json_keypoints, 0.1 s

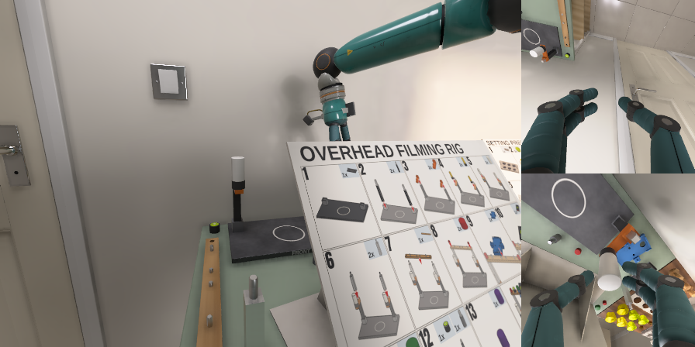R 366 -570 216, -17 -10 -98, 21 -98 7, 39, tips 0 -29 145, 12 28 147, -12 28 146. L 576 -2 532, 38 -18 -91, 42 91 0, 28, tips 0 23 145, 12 -22 147, -12 -22 147. Base. Head -46 11. Camera 170 -67 269, 69 -71 -18, -72 -70 0
{"right": {"points": [386.5, -557.5, 334.1, 360.3, -541.0, 214.4, 372.6, -598.8, 218.4], "thumb": [0.0, -28.6, 145.1], "index": [11.5, 27.7, 146.6], "middle": [-11.5, 27.8, 146.4]}, "left": {"points": [530.0, 19.3, 641.2, 586.1, 19.6, 532.4, 565.7, -24.2, 532.5], "thumb": [0.0, 23.1, 145.4], "index": [11.5, -22.2, 146.7], "middle": [-11.5, -22.2, 146.7]}, "base": [0.0, 0.0, 0.000], "head": [-0.800, 0.184]}

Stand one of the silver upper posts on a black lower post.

{"right": {"points": [386.5, -557.5, 347.1, 360.3, -540.9, 227.4, 372.6, -598.9, 231.5], "thumb": [0.0, -28.7, 145.1], "index": [11.5, 27.9, 146.5], "middle": [-11.5, 27.9, 146.3]}, "left": {"points": [530.1, 19.3, 641.1, 586.1, 19.4, 532.3, 565.8, -24.1, 532.4], "thumb": [0.0, 22.7, 145.4], "index": [11.5, -22.3, 146.6], "middle": [-11.5, -22.1, 146.6]}, "base": [0.1, 0.0, 0.000], "head": [-0.798, 0.185]}
